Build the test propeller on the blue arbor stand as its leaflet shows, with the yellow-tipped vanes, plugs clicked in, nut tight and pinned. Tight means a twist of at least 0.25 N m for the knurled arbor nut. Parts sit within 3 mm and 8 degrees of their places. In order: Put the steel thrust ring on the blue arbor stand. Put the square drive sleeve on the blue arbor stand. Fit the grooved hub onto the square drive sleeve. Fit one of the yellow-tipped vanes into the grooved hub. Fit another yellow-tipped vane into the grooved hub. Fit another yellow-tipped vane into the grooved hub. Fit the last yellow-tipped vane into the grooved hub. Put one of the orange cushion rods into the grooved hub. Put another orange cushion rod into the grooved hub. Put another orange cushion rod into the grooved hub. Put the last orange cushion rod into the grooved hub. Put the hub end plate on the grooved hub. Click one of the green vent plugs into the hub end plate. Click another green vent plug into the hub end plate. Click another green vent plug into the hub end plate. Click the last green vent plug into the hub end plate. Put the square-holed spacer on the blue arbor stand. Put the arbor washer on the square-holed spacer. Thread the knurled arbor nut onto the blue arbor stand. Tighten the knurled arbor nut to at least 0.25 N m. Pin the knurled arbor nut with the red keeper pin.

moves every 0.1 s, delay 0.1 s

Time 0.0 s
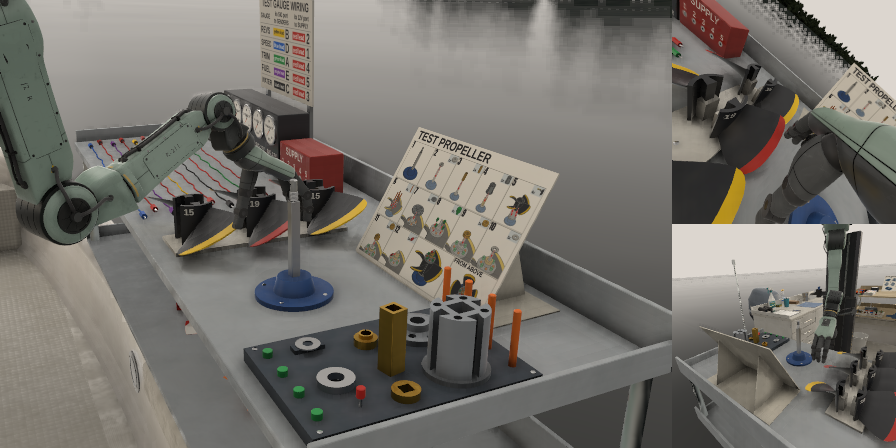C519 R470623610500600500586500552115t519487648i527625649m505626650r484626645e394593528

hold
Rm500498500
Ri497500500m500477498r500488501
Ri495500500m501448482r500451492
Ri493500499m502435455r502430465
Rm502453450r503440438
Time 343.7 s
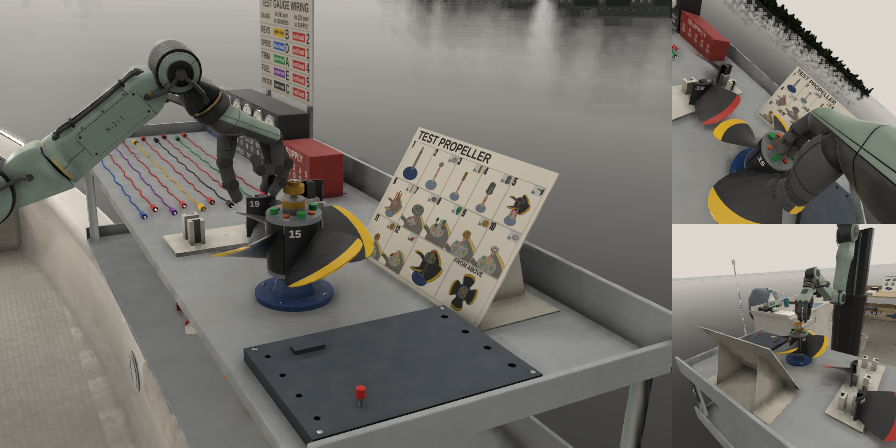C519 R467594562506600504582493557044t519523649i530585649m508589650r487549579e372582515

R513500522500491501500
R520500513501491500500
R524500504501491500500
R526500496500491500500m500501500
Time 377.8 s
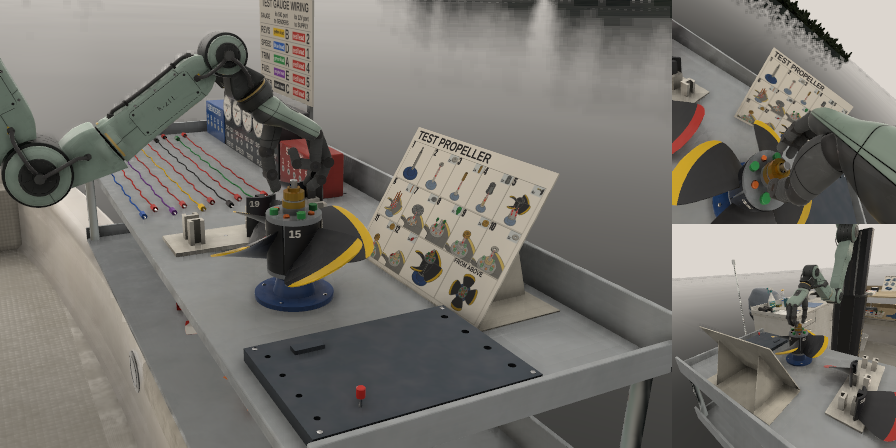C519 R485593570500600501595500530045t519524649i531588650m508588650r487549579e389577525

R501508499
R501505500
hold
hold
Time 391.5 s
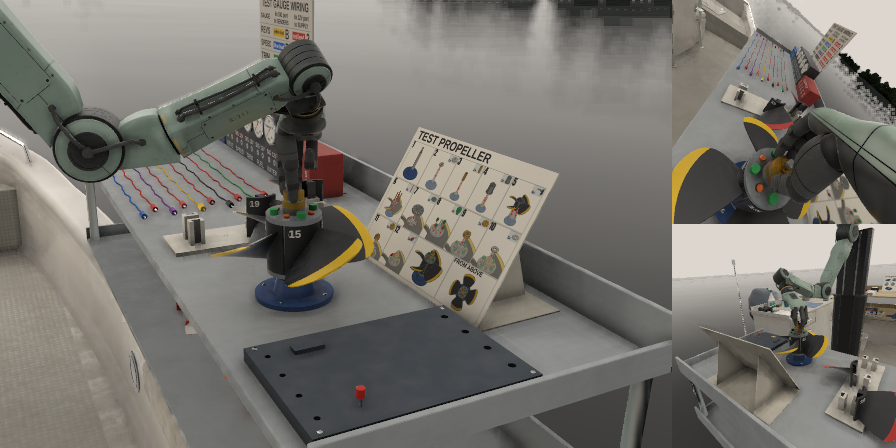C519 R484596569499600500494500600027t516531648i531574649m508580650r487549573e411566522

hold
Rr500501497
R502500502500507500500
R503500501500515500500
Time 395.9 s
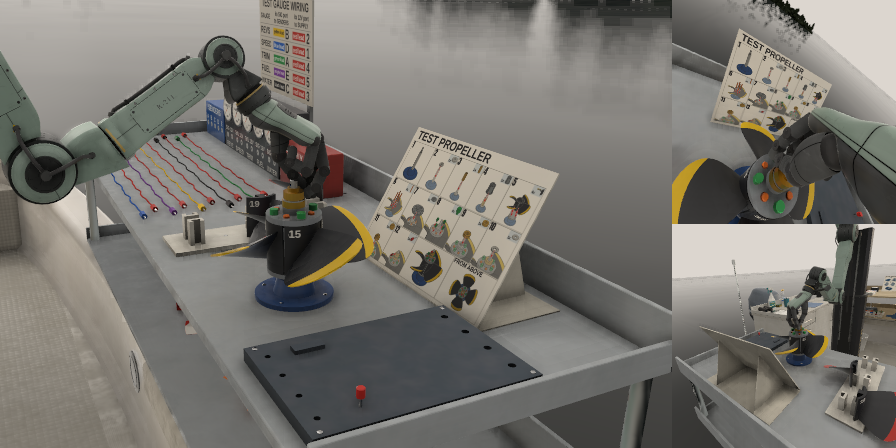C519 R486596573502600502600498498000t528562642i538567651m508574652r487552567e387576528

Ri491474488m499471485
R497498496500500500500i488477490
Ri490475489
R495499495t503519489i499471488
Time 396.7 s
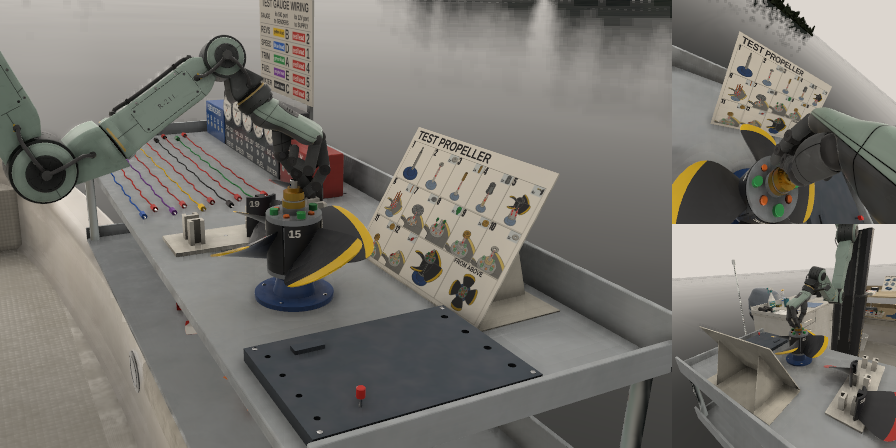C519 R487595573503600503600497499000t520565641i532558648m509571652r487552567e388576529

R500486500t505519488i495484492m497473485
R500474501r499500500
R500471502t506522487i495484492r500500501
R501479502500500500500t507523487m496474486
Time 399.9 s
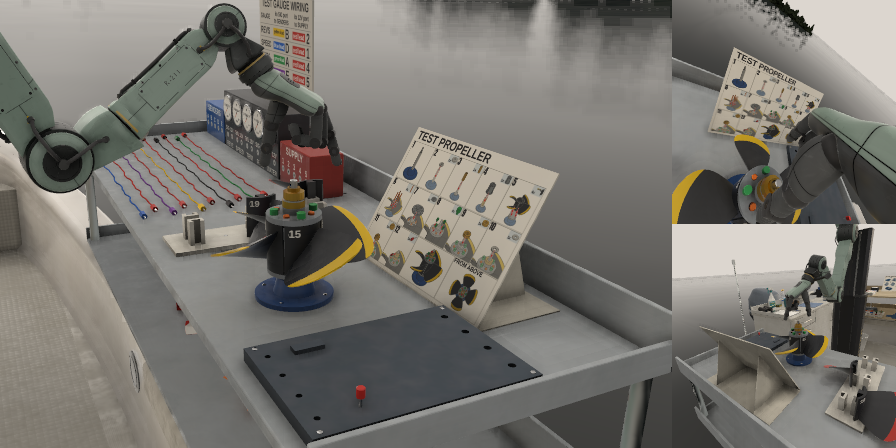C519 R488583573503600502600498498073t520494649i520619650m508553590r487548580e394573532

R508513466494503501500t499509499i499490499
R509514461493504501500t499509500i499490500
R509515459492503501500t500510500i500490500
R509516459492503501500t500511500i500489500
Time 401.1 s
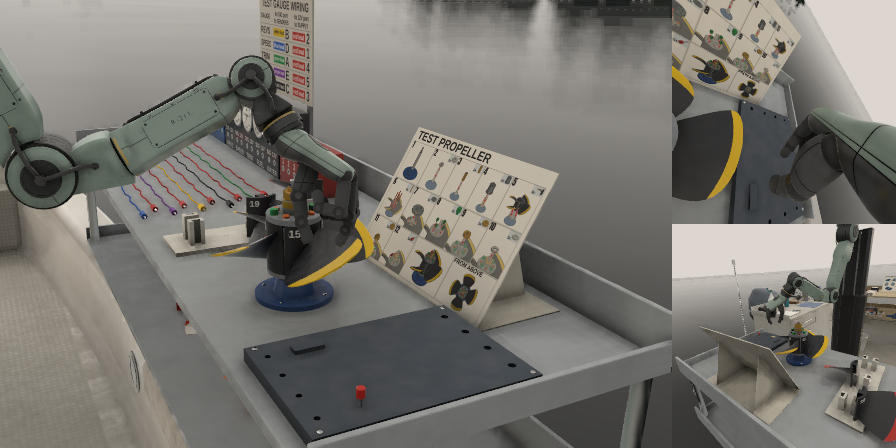C519 R500602522495596472598500482018t519531649i520582650m508553590r487548580e394575519

R509516459492503501500t501508498i501491498m500500498r500500498
R510515459493504501500t500502500i500499500m500499500r500500499
R510515459493504501500t501504499i501495499m500500499
R510515459492503501500t499497501i499503501m500500501r500500501
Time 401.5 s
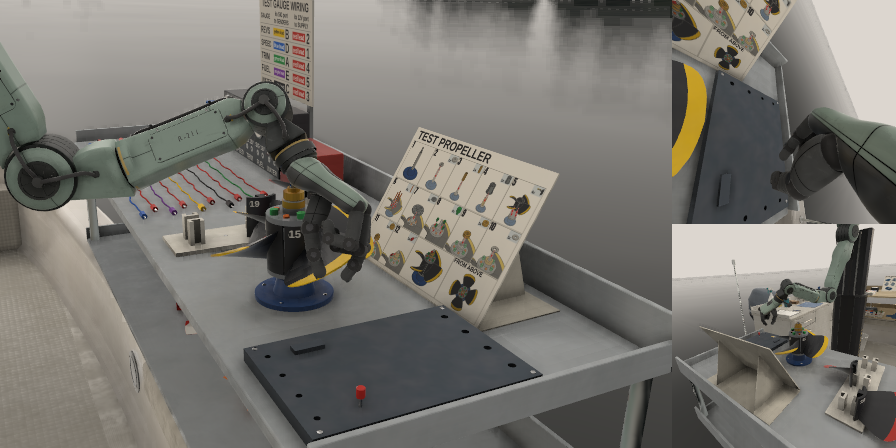C519 R504609503490592462597501477009t520536648i521575649m508553589r487548579e396575515

R510516459492503502500
R510516459493504502500
R511516460493504501500t500499500i500501500
R511517461492503501500
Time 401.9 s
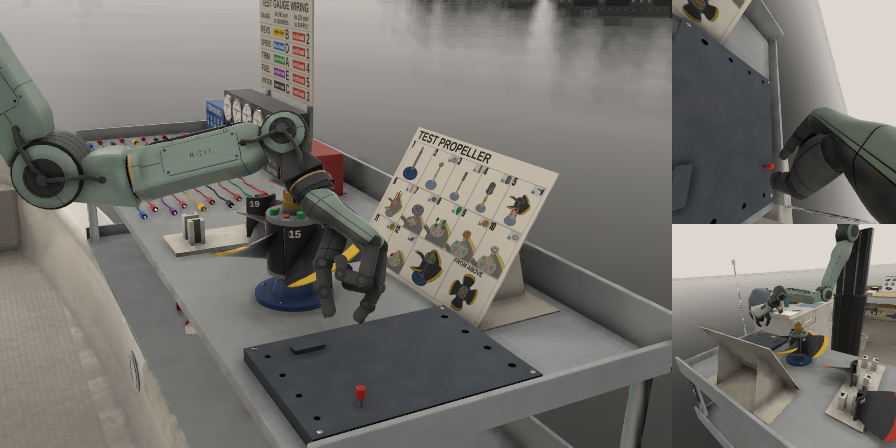C519 R508616484485587453596501471013t519534649i520578650m508552589r487548580e401572512

R509521464493503501500
R505527477496502500500
R503529489498501500500
R501525497
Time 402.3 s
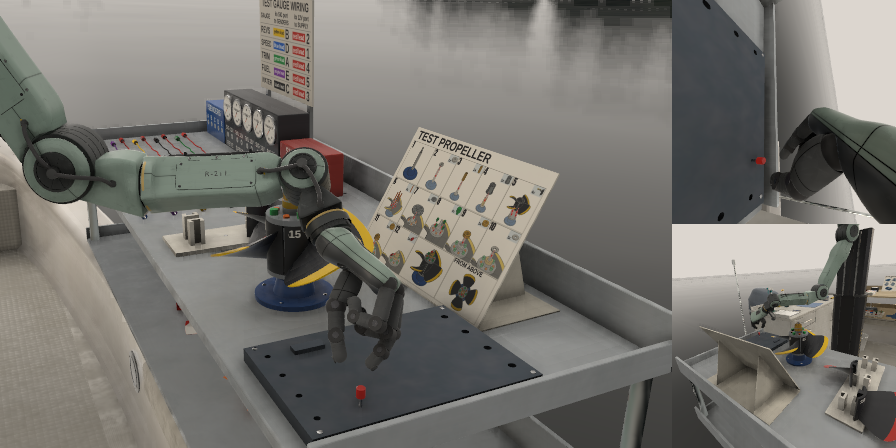C519 R511625469480582447594501466013t519533649i521578650m508553590r487548580e407569508

R501518500
R500512501
R500507501500499499500
hold
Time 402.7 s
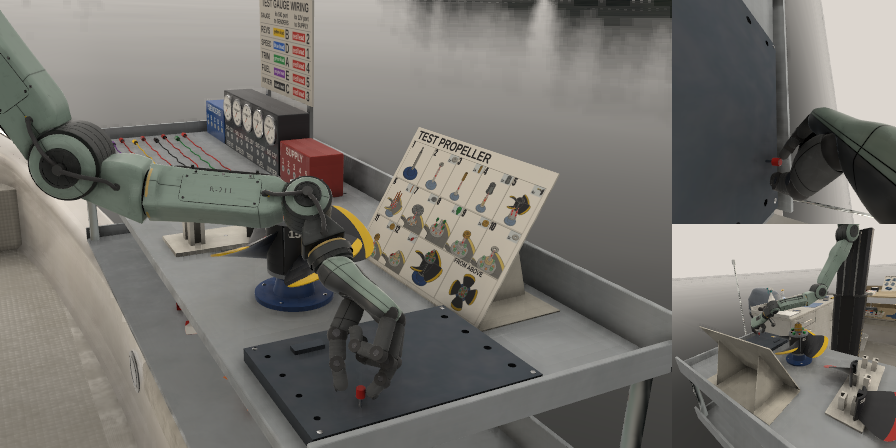C519 R512634468480582446594501466013t519533649i521578650m508553590r487548580e409568508

R500501500
R500500500
hold
hold
R500495500
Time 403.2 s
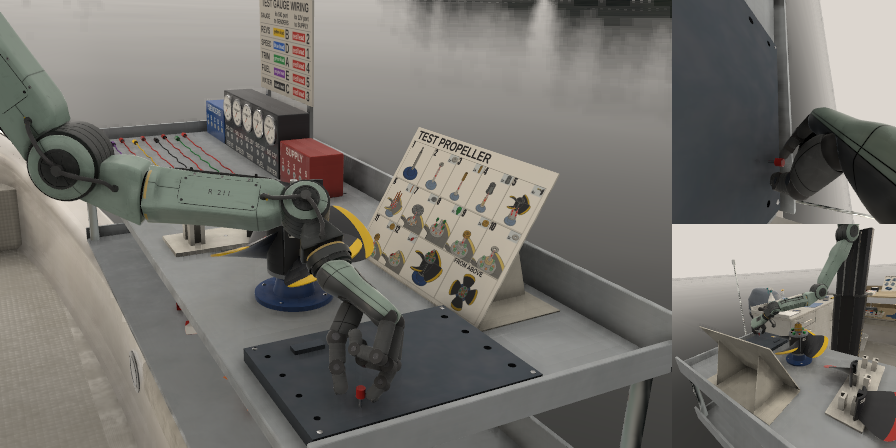C519 R512635468481582446594500467013t519533649i521578650m508553590r487548580e409568508

R500489500
R500481500
R500476500
R502483501
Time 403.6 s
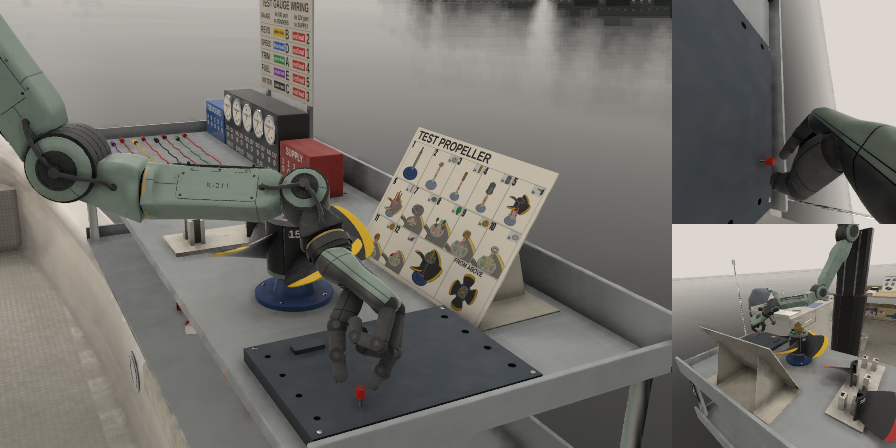C519 R512629468481582446594500467013t519533649i521578650m508553590r487548580e408569508

R504496502
R503511501
R502520500
R500519500
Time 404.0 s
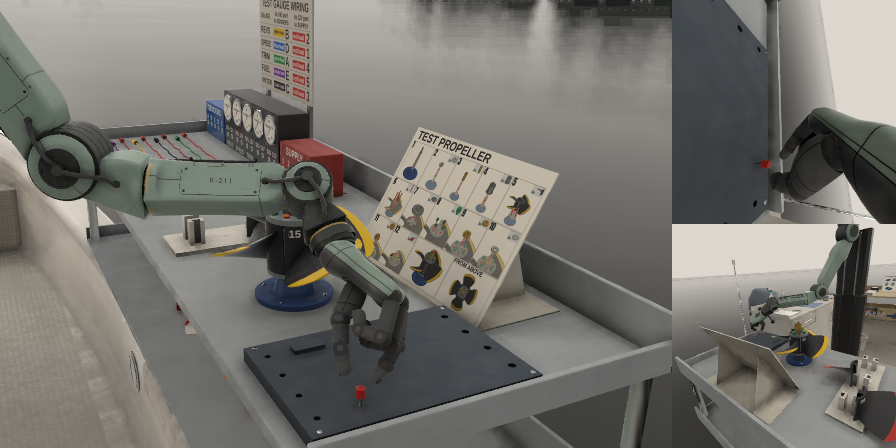C519 R513629468481582446594500467013t519533649i521578650m508553590r487548580e409568508

R500513500
R499509501
R499506501
R500503500
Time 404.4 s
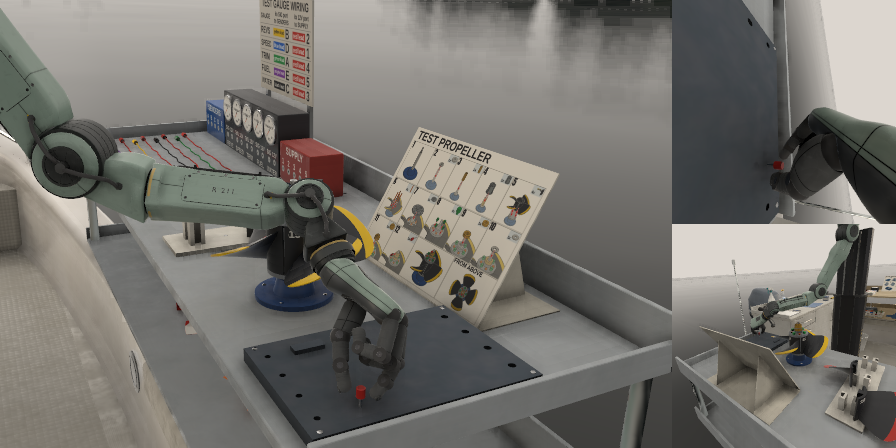C519 R513635468481582446594500467013t519533649i521578650m508553590r487548580e410567508

hold
hold
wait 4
R500500499
hold
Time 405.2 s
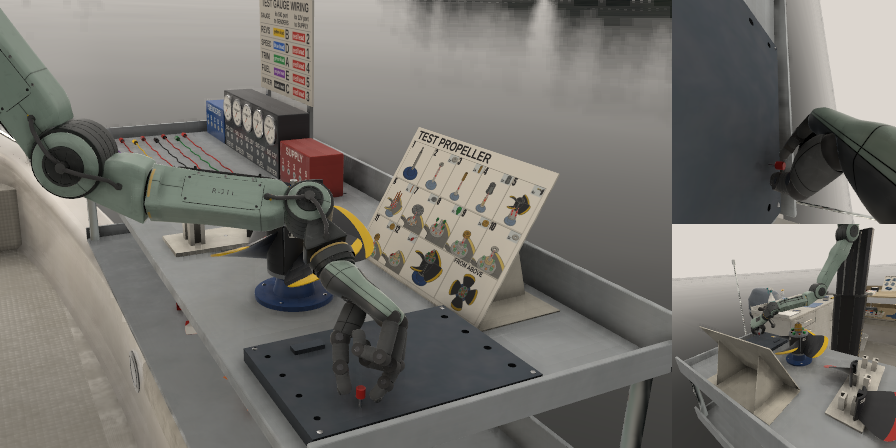C519 R513635468481582446594500467013t519533649i521578650m508553590r487548580e410567508

R500500500500499499500
hold
R499500500500500500500
Rt500502500i500499500
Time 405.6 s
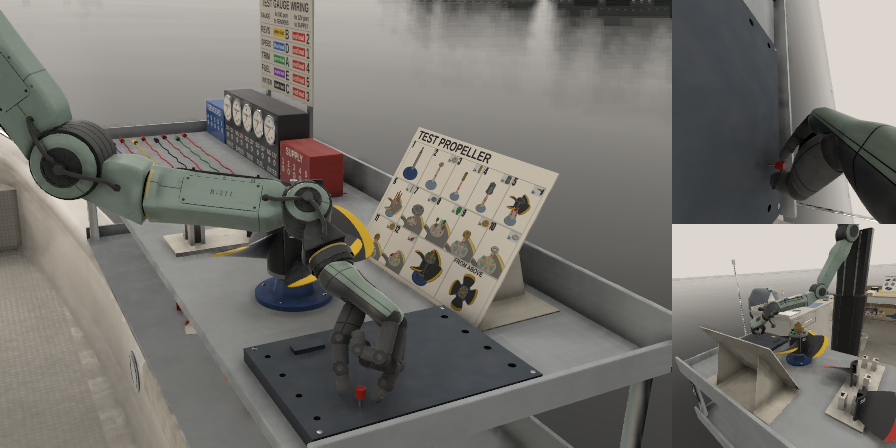C519 R513635468482582446595500468013t519533649i521578650m508553590r487548580e409568508

Rt500505500i500495500
Rt500505500
Rt500505500i500495500
Rt500504500i501495500
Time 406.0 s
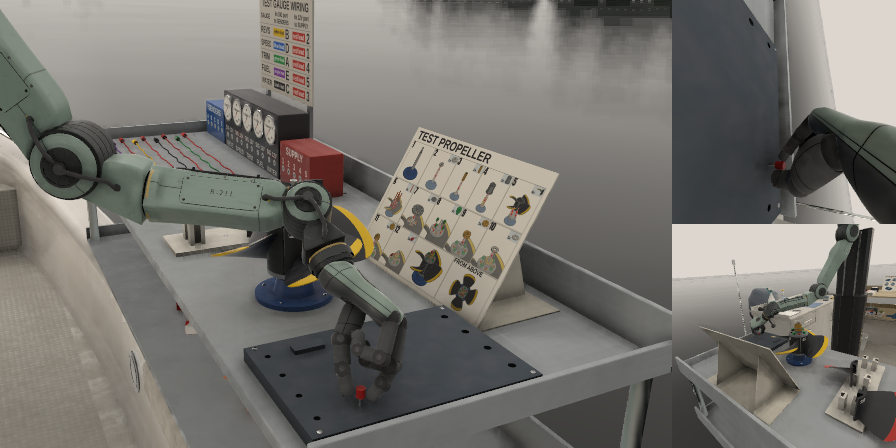C519 R513635468482582446595500467007t519538649i521574650m508553590r487548580e409568508

Rt500504500i501495500
Rt500504500i501495500
Rt500500499i500499500
Rt501506498i501493498m500500499r500500499
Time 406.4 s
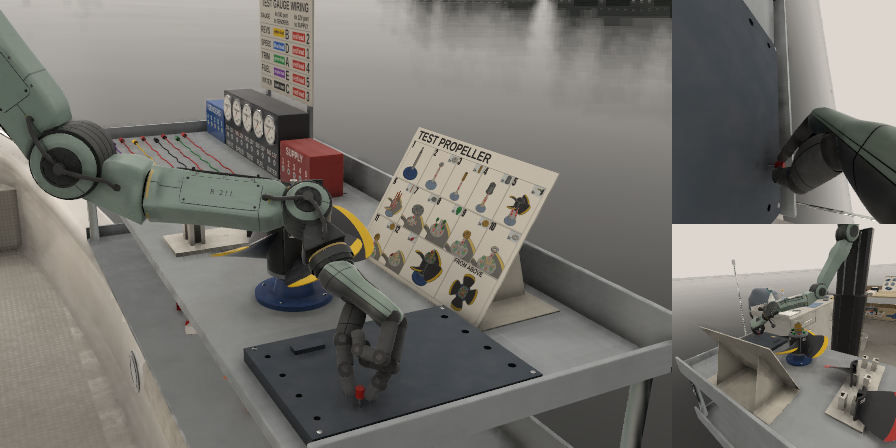C519 R513635468482582446595500467001t519541649i522570651m508553590r487548580e409568508

Rt501513496i502487495m500500496r500500496
R500499500t502518494i503483493
R500493500m500500496r500500496
R500486500i503484494m500500496r500500497
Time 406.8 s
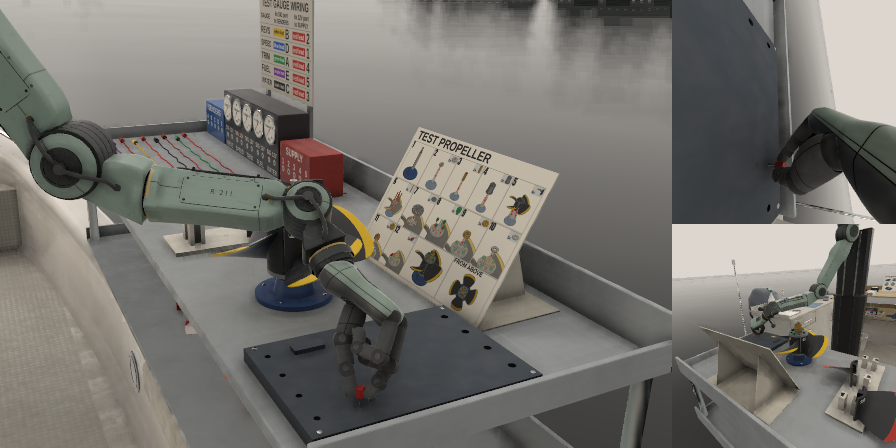C519 R513635468482582446595500467000t520543648i522568650m508553586r487548576e409568508

R499480500m500500496r500500497
R499475502i502483494m500500496r500501497
R495470509504502498500
R490470517508505496500m500500496r500501497
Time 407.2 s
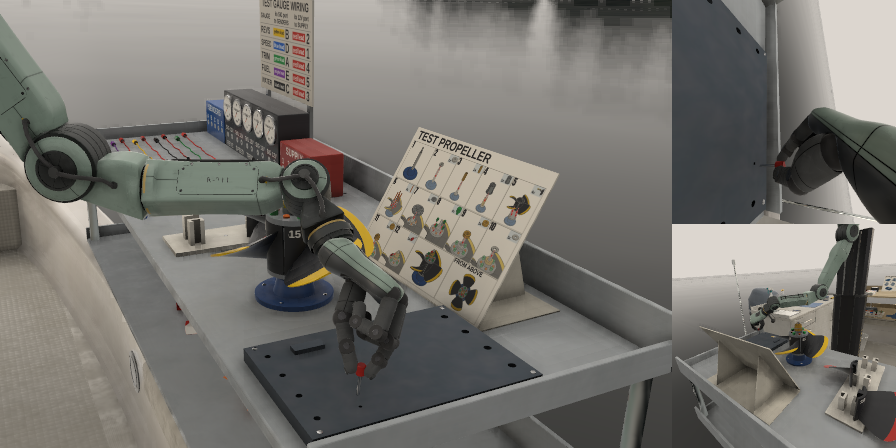C519 R513625469482583446594499467000t519543648i522569650m508553581r487549572e408569508

R485477524511507494500
R483485530513508493500t503516495m500500497r500501497
R481489532514508492500m500501497
R481490532515508492500
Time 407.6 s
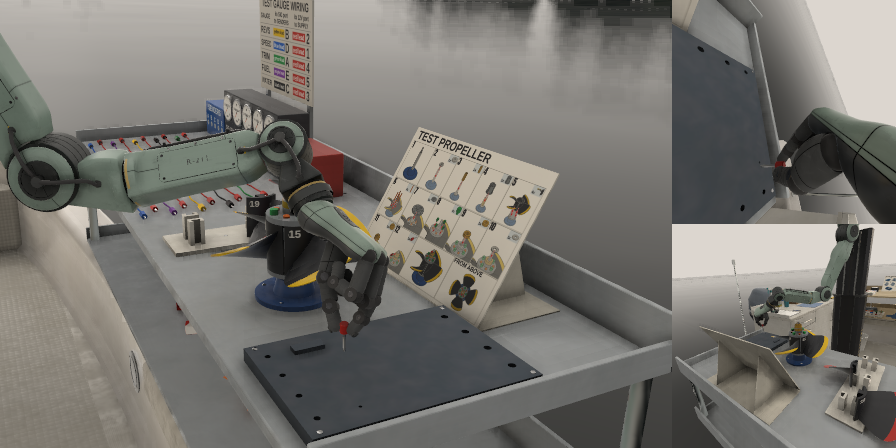C519 R506616481487592463591496458000t519543648i522569650m508553577r487550569e400573510

R481490532515508492500r500502499
R481490532515508492500
R481490532515509492500
R481491532515509492500
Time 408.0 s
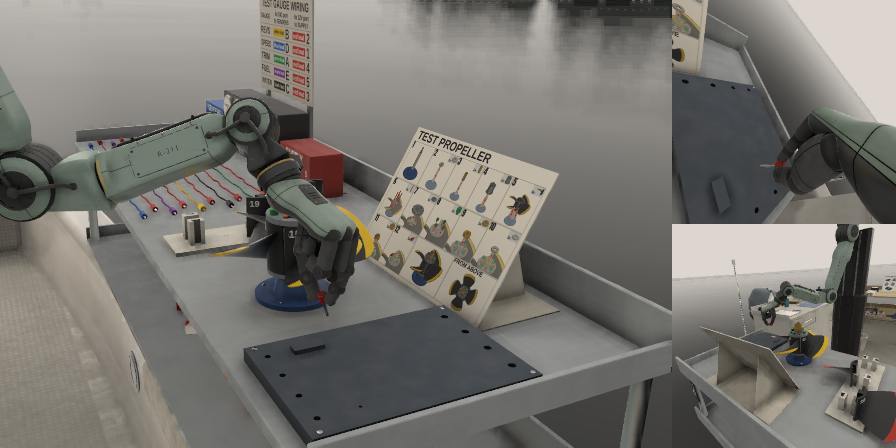C519 R498612496497599486584495446000t519543648i522569650m508554576r486552568e390577511

R481491532515508492500
R480491533515508491500
R480491533514508490500
R479491533513508490500
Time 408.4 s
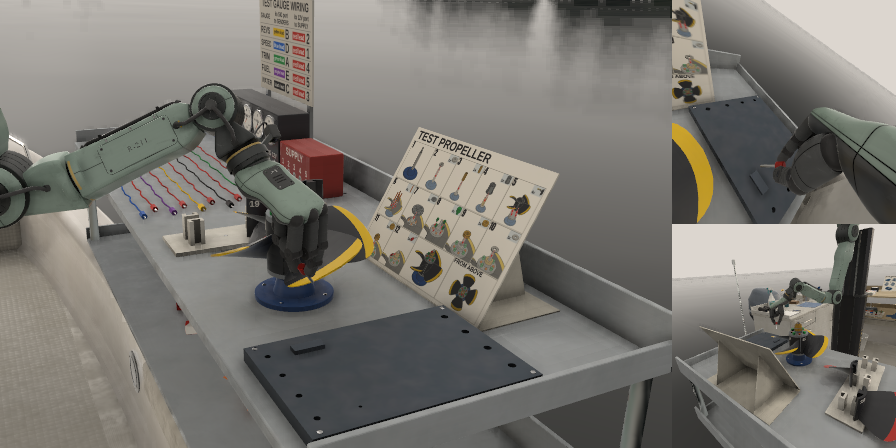C519 R490607511511599507576496435000t519543648i522569650m508554576r486552568e379581512

R479492533513508489500
R480492533512507488500
R480492533511507487500
R479492533511508487500
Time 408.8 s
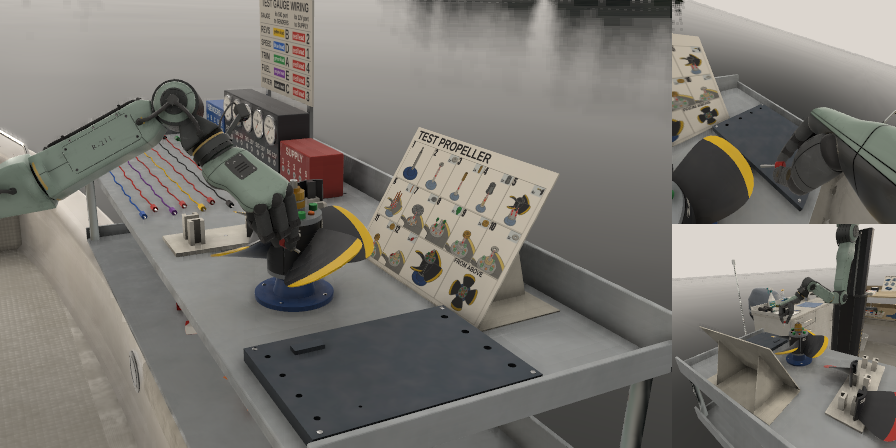C519 R482603526530593522567496426000t519543648i522569650m508554576r486552568e365583512

R479492533511508487500
R480492534511507487500
R481493534511507487500t504516495
R481493533511508487500
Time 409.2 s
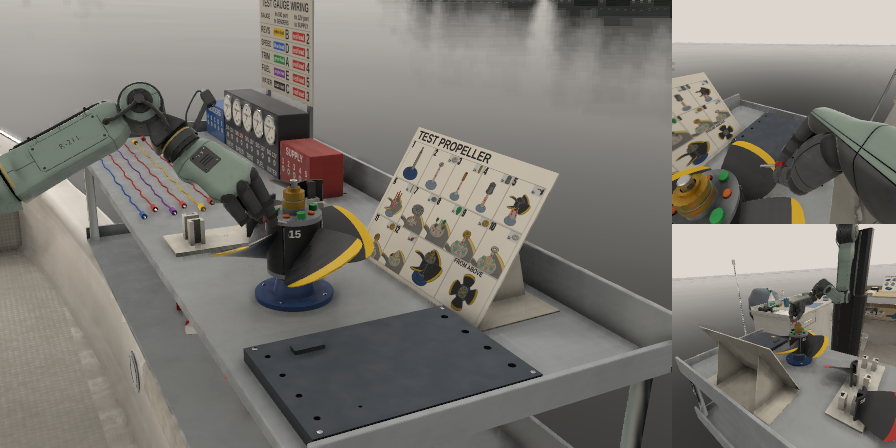C519 R474599541551580531557495418000t519543648i522569650m508554576r486552568e353583509

R481493534511507487500
R483494534510507487500
R495496532508506489500
R508496530506504492500
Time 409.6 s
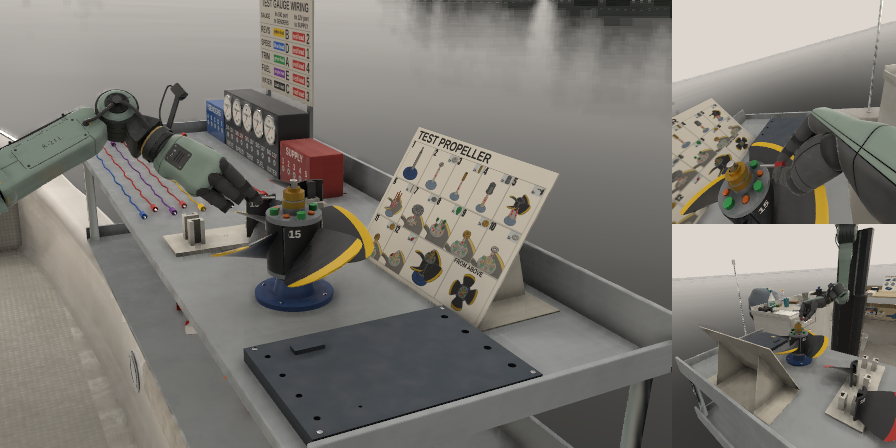C519 R467595556570563535546498411000t519543648i522569650m508554576r486552568e349583505

R513498520504502497500
R512500510
R507500503
R502500500
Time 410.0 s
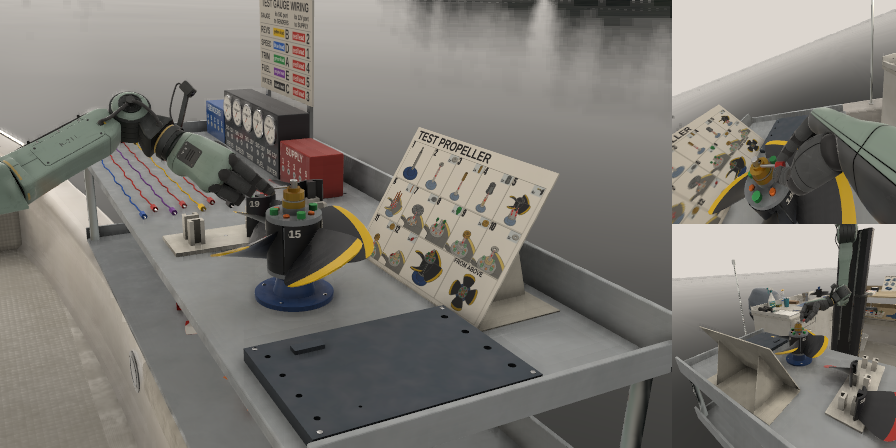C519 R472594564574558535543500410000t519543648i522568650m508554576r486552568e355584510

hold
hold
hold
R500500500500502500500
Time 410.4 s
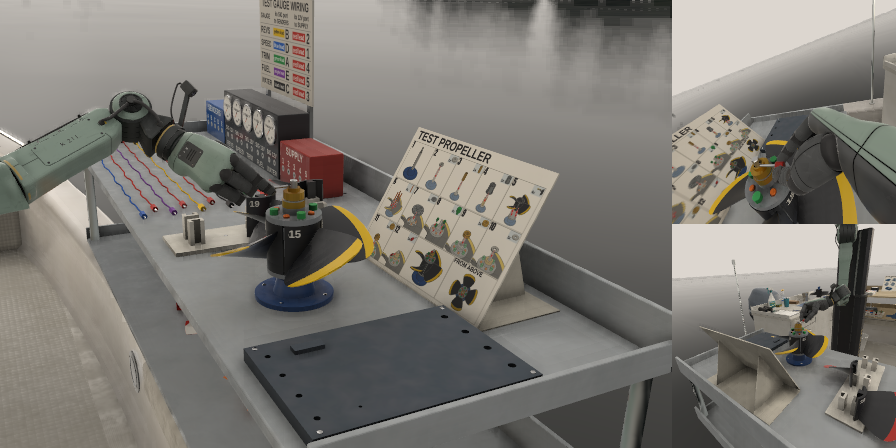C519 R472594563573558536544500410000t520543648i522568650m508554576r486552568e355584510

R499499499500504500500
R499498500500504500500
R500499500500503500500
R501500500499502500500
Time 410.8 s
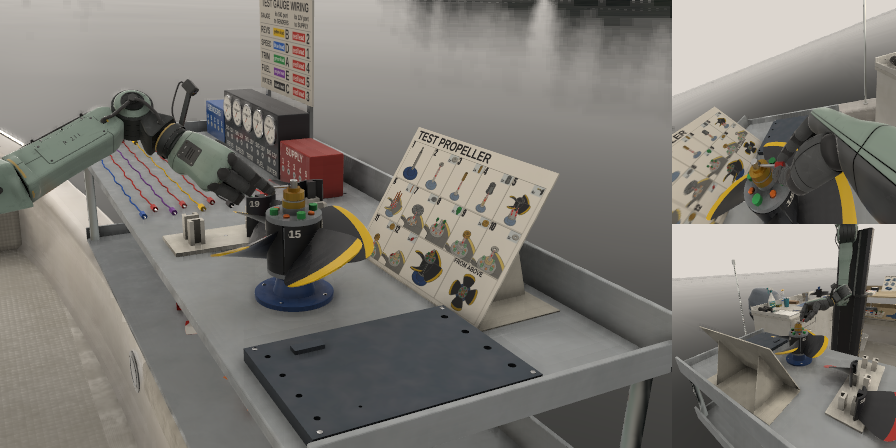C519 R472593563575558532539500408000t520543648i522568650m508554576r486552568e357583511

hold
hold
hold
hold
R500500500501500499500
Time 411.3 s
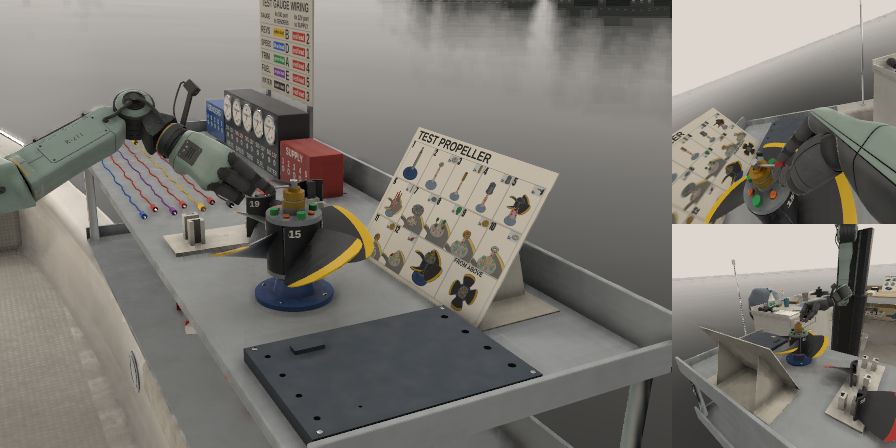C519 R472593563575558531538499408000t520543648i522568650m508554576r486552568e357583512

hold
R501500500501500499500
hold
R502500501
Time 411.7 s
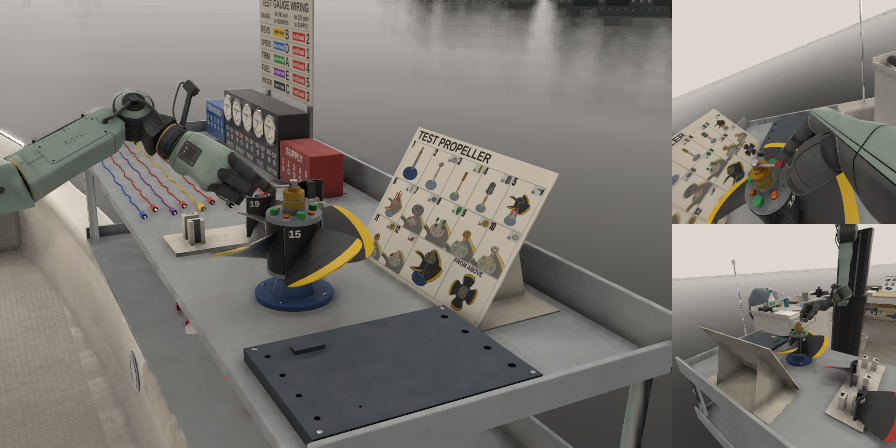C519 R472593563576557531538500407000t520543648i522568650m508554576r486552568e357583512

R503500502
R504500502
R504499502
R503499501
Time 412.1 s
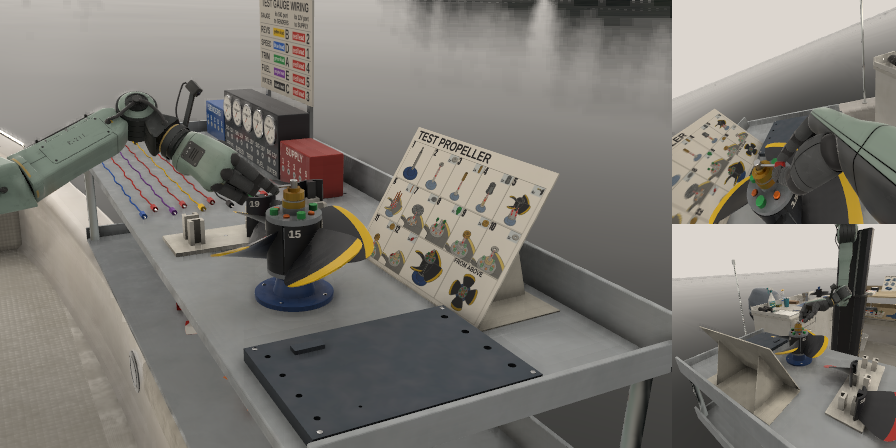C519 R474593564576557531538500408000t520543648i522568650m508554576r486552568e358583513

hold
R501500501
hold
hold
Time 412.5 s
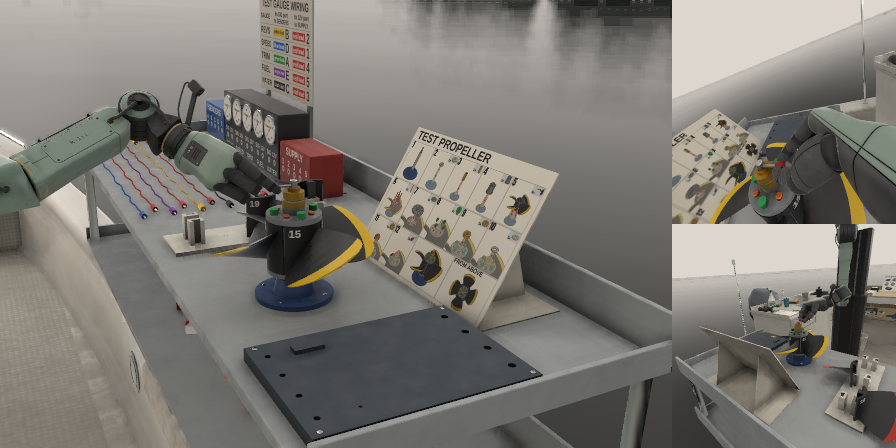C519 R475593564576557531538500408000t520543648i522568650m508554576r486552568e359583513

hold
R502500501
R505500502
R507500503
R508500503
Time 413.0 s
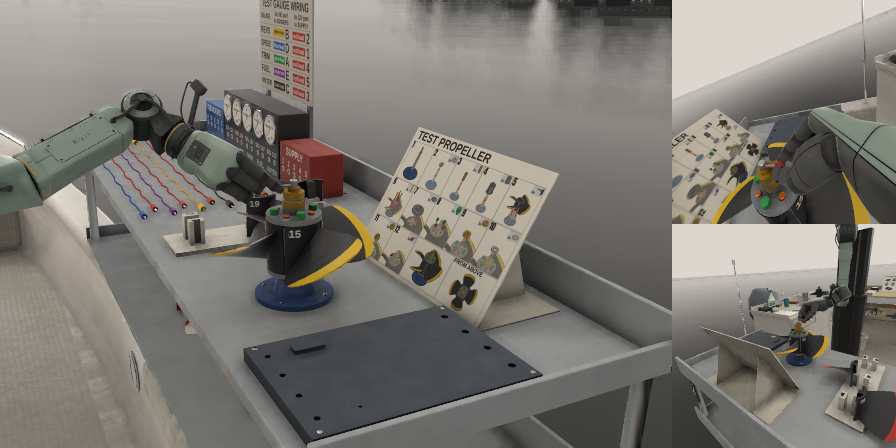C519 R476593565576557531538500408000t520543648i522568650m508554576r486552568e359583514

R507500503
R505500503
R503500502
hold
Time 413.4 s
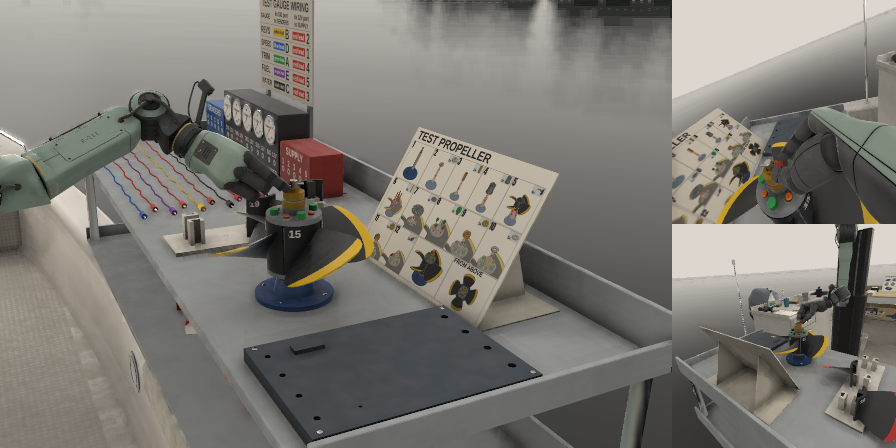C519 R479593566576557531538500408000t521543648i522568650m508554576r486552568e362583516

hold
hold
hold
Rt501512496i502487495
Rt500504499i501496499
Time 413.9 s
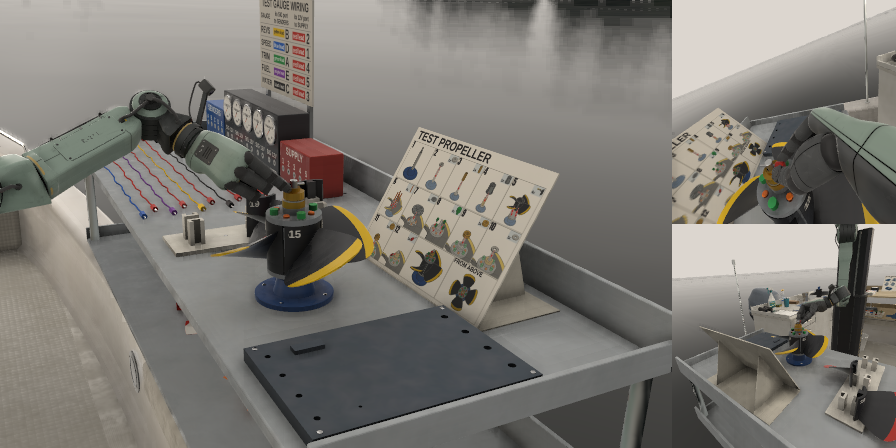C519 R479593566576557531538500408000t521543648i522568650m508554576r486552568e362583516

Rt500499500i500501500
hold
Rt500499500
Ri499501500
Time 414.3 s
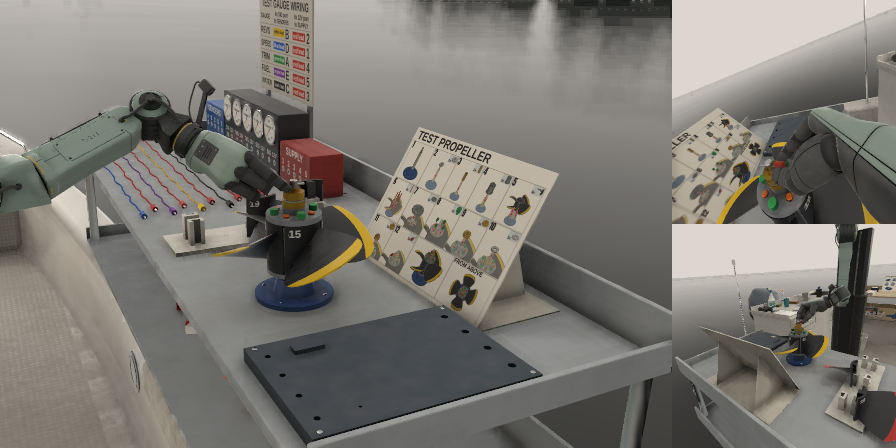C519 R479593566576557531538500408003t520540649i522570650m508554576r486552568e362583516

Rt500497500i499503500
Rt500493500i499508500m500499503r500498503
Rt500493500i499508500m500499505r500497507
Rt499496500m500499509r500497508
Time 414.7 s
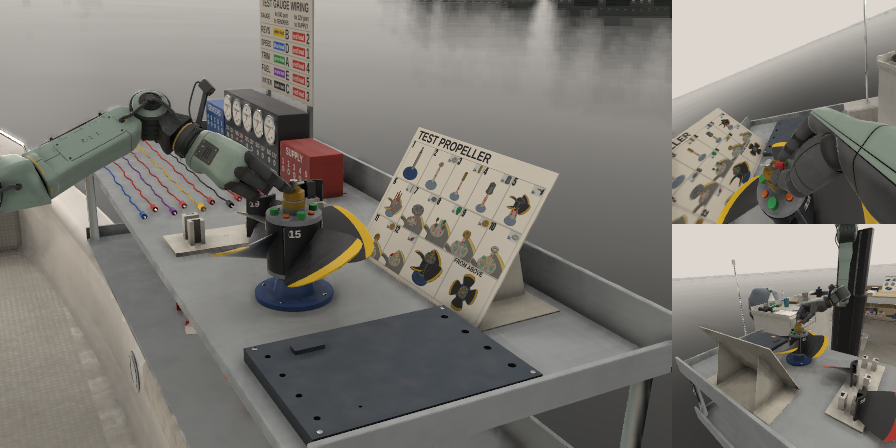C519 R479593566576557531538500408009t520536649i521575650m508553577r487551569e362583516

Rm500499508r500498508
Rm500500505
Rm500500503r500500503
R499500499m500500503
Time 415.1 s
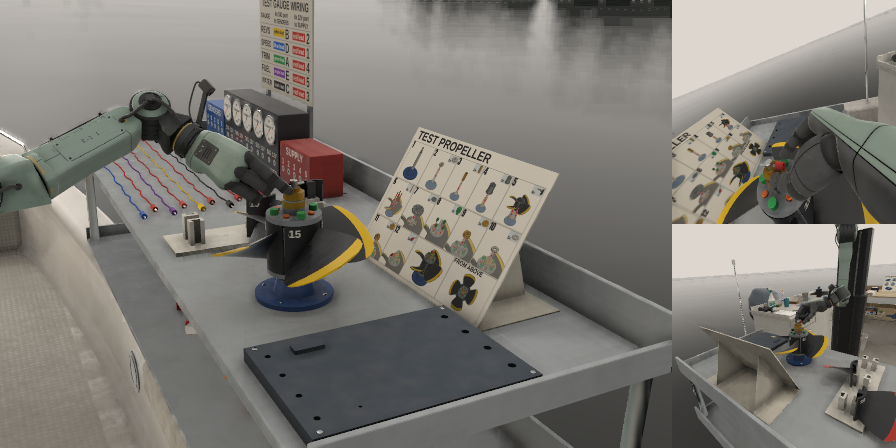C519 R479593566576557531538500408013t519533649i520579650m508552586r487548578e362583516

R498499499m500500503r500500501
R496498498m500500503
R492496496
R487491494
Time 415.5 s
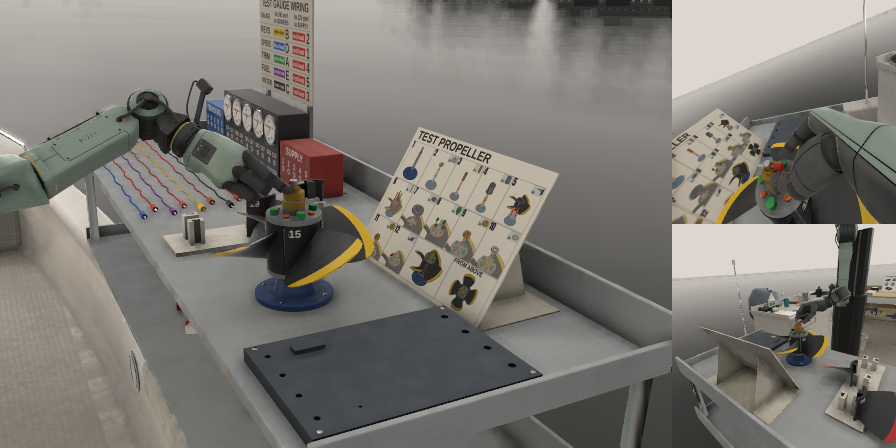C519 R477593566576557531538500408013t519533649i520579650m508552589r487548579e361583516

R482485491
R477479489
R476474489
R478474490
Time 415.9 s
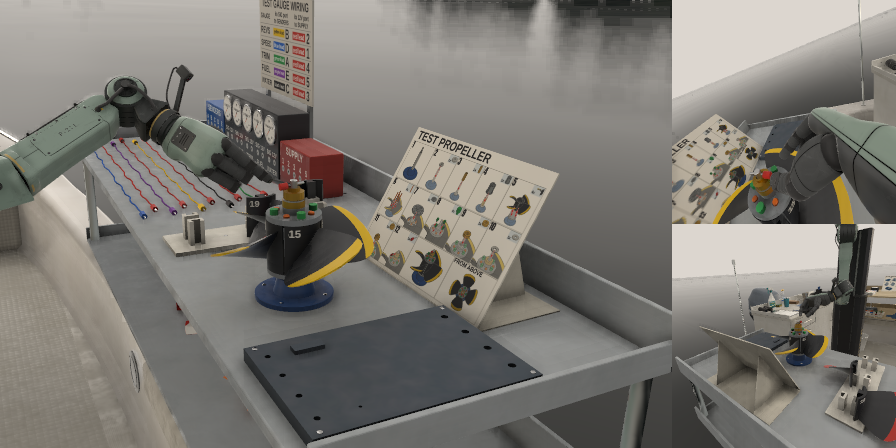C519 R469585561576557531538500408013t519533649i520579650m508552590r487548579e357583511

R481477491
R487484493
R492490496
hold
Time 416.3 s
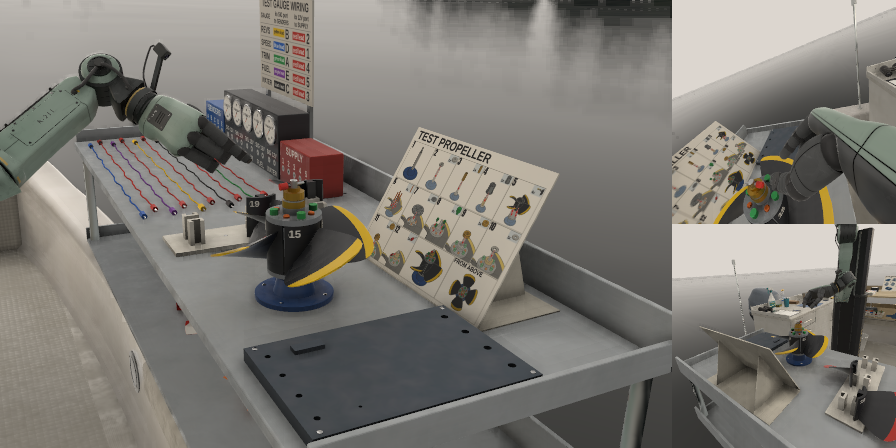C519 R461576558576557532538500408013t519533649i520579650m508552590r487548579e353583508

R499498500
hold
hold
hold
